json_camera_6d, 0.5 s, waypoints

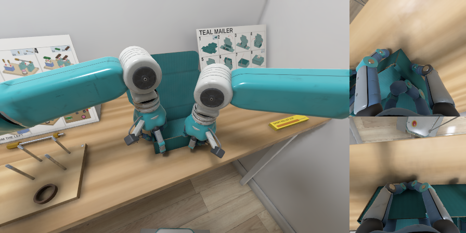R 64 82 404, -6 65 76, -87 -40 28, 1, tips 0 -7 123, 8 0 123, 0 7 123, -7 0 122. L -63 60 390, 1 69 72, -87 36 -33, 3, tips 0 14 125, 56 0 123, 0 -2 116, 19 0 73. Base. Head 1 43. Camera 1169, 0 -73 -68
{"right": {"position": [0.064, 0.082, 0.404], "rotation": [-0.487, 0.645, -0.589, -0.872, -0.402, 0.280], "gripper": 0.001, "thumb": [0.000, -0.007, 0.123], "index": [0.008, 0.000, 0.123], "middle": [0.000, 0.007, 0.123], "ring": [-0.007, 0.000, 0.122]}, "left": {"position": [-0.063, 0.060, 0.390], "rotation": [0.486, 0.629, -0.607, -0.874, 0.360, -0.327], "gripper": 0.003, "thumb": [0.000, 0.014, 0.125], "index": [0.056, 0.000, 0.123], "middle": [0.000, -0.002, 0.116], "ring": [0.019, 0.000, 0.073]}, "base": [0.000, 0.000, 0.000], "head": [0.014, 0.755]}

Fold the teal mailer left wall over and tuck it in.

{"right": {"position": [0.065, 0.092, 0.413], "rotation": [-0.488, 0.641, -0.592, -0.871, -0.396, 0.290], "gripper": 0.000, "thumb": [0.000, 0.004, 0.116], "index": [-0.007, 0.000, 0.113], "middle": [0.000, -0.011, 0.112], "ring": [0.010, 0.000, 0.112]}, "left": {"position": [-0.064, 0.074, 0.401], "rotation": [0.486, 0.625, -0.611, -0.874, 0.358, -0.329], "gripper": 0.000, "thumb": [0.000, 0.008, 0.122], "index": [0.057, 0.000, 0.123], "middle": [0.000, 0.006, 0.110], "ring": [0.014, 0.000, 0.085]}, "base": [0.000, 0.000, 0.000], "head": [0.012, 0.754]}
